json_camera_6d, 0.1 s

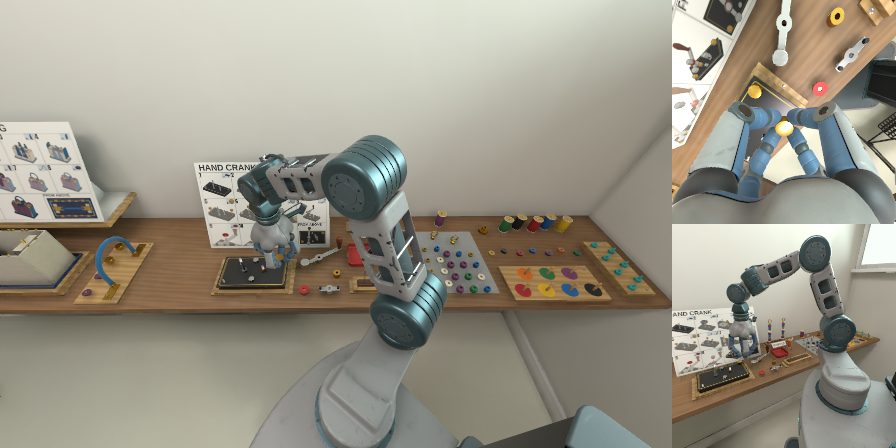R -163 96 775, 1 70 72, -12 71 -69, 18, tips 0 -18 156, 19 0 157, 0 19 156, -18 0 157. Base. Head -43 45. Camera 742, 0 -71 -71
{"arm": {"position": [-0.163, 0.096, 0.775], "rotation": [0.993, 0.076, -0.090, -0.117, 0.714, -0.690], "gripper": 0.018, "thumb": [0.000, -0.018, 0.156], "index": [0.019, 0.000, 0.157], "middle": [0.000, 0.019, 0.156], "ring": [-0.018, 0.000, 0.157]}, "base": [0.000, 0.000, 0.000], "head": [-0.752, 0.785]}

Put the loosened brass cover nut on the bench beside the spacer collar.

{"arm": {"position": [-0.113, 0.102, 0.792], "rotation": [0.920, 0.275, -0.278, -0.391, 0.655, -0.647], "gripper": 0.003, "thumb": [0.000, 0.003, 0.144], "index": [-0.015, -0.001, 0.134], "middle": [0.000, -0.014, 0.134], "ring": [0.017, -0.001, 0.131]}, "base": [0.000, 0.000, 0.000], "head": [-0.752, 0.785]}
